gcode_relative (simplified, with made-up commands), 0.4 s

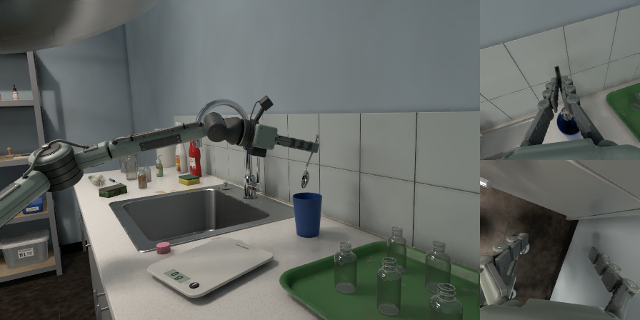R 326 -269 383, 25 -10 -96, 12 -98 13, 116. L 874 283 1135, 95 -17 -26, -17 -99 0, 7. Camera 327 -370 1236, 47 87 -15, 88 -48 -5

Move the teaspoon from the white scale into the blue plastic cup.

T2 G91 G1 X-1.2 Y0.8 Z-55.0 A0.0 B0.0 C0.0 S0.0
